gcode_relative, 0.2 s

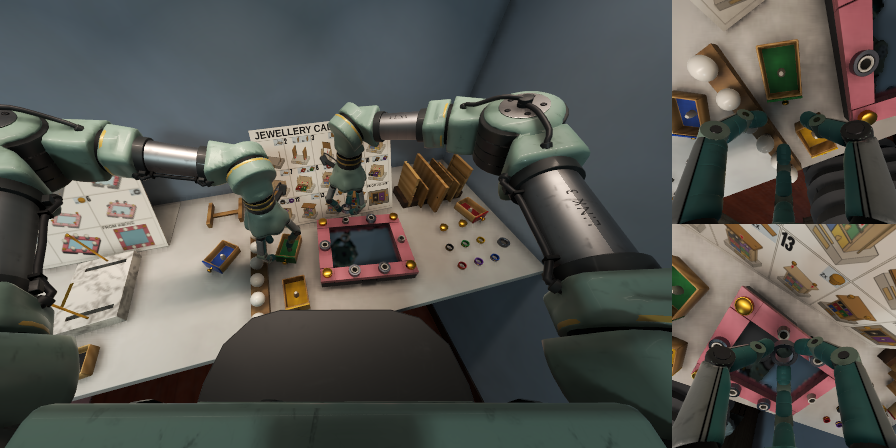R 560 -31 909, 0 0 -100, 26 -97 0, 27, tips 0 -21 146, 19 11 146, -19 11 146. L 425 151 903, 0 -1 -100, 26 -97 1, 44, tips 0 30 146, 26 -15 147, -26 -15 147. Base. Head 0 50. Camera 104 1 1378, 64 0 -77, 0 -100 0

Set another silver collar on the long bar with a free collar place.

T1 G91 G1 X-0.7 Y-0.3 Z-27.3 A0.0 B0.0 C0.0 S12.1
T2 G91 G1 X0.0 Y0.0 Z0.0 A0.0 B0.0 C0.0 S44.1
